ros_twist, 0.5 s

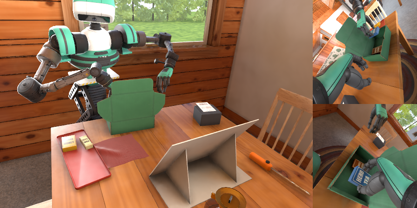R 421 -73 121, 5 -5 -100, 35 94 -3, 49, tips 15 14 125, 23 78 126, 6 78 125, -10 43 56, -22 42 51. L 438 211 144, 22 -11 -97, -33 93 -18, 31, tips 15 -24 125, 23 -70 125, 7 -70 125, -10 -40 66, -21 -39 60. Base. Camera 1284 -562 607, -68 59 -44, 64 77 4

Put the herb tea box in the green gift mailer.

right_twist: {linear: {x: 0.005, y: 0.017, z: -0.001}, angular: {x: 0.00, y: -0.04, z: 0.03}}
right_gripper: {position: 0.035}
right_thumb: {thumb_x: 0.000, thumb_y: 0.000, thumb_z: 0.000}
right_index: {index_x: 0.000, index_y: 0.000, index_z: 0.000}
right_middle: {middle_x: 0.000, middle_y: 0.000, middle_z: 0.000}
right_ring: {ring_x: 0.000, ring_y: 0.000, ring_z: 0.000}
right_little: {little_x: 0.000, little_y: 0.000, little_z: 0.000}
left_twist: {linear: {x: 0.000, y: 0.000, z: 0.000}, angular: {x: 0.00, y: 0.00, z: 0.00}}
left_gripper: {position: 0.031}
left_thumb: {thumb_x: 0.000, thumb_y: 0.000, thumb_z: 0.000}
left_index: {index_x: 0.000, index_y: 0.000, index_z: 0.000}
left_middle: {middle_x: 0.000, middle_y: 0.000, middle_z: 0.000}
left_ring: {ring_x: 0.000, ring_y: 0.000, ring_z: 0.000}
left_little: {little_x: 0.000, little_y: 0.000, little_z: 0.000}
cmd_vel: {linear: {x: 0.000, y: 0.000}, angular: {z: 0.000}}
